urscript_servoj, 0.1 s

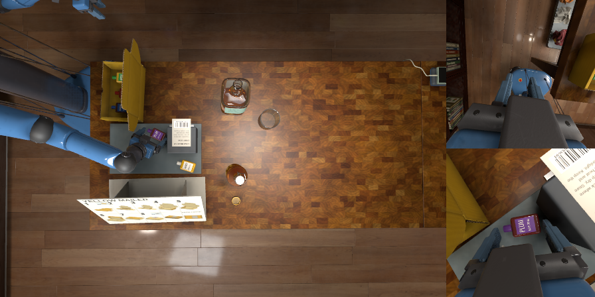R joints 21 16 80 31 -93 -83, 558 -272 36, 22 47 -85, 90 -43 0, 91. L joints 1 -15 136 1 -110 -1, 359 219 122, 20 -1 -98, 0 -100 1, 35. Torso joints 802. Base. Camera 845 -337 1175, 1 2 -100, 100 2 1
servoj([0.3591, 0.2873, 1.3943, 0.5465, -1.6237, -1.4413]) # right
rq_move(8) # right
servoj([0.0213, -0.2549, 2.3786, 0.0113, -1.9207, -0.0176]) # left
rq_move(160) # left
set_torso([0.802])
set_base([0.000, 0.000, 0.0000])

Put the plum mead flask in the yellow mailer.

servoj([0.3494, 0.2897, 1.3679, 0.5473, -1.5977, -1.4453]) # right
servoj([0.0190, -0.2560, 2.3800, 0.0102, -1.9207, -0.0158]) # left
